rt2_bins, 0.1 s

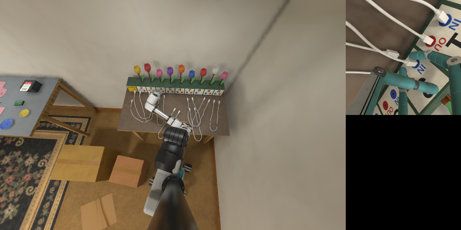R 354 -703 891, 16 -62 -77, 20 -74 64, 47, tips 0 54 154, 15 9 200, -16 8 200. Base. Head -72 66. Camera -8 -67 1991, 12 -38 -92, -95 -31 0

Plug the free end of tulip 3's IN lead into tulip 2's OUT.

0 129 131 133 128 128 128 187 128 128 128 128 128 128 128 128 128 128 128 128 128 128
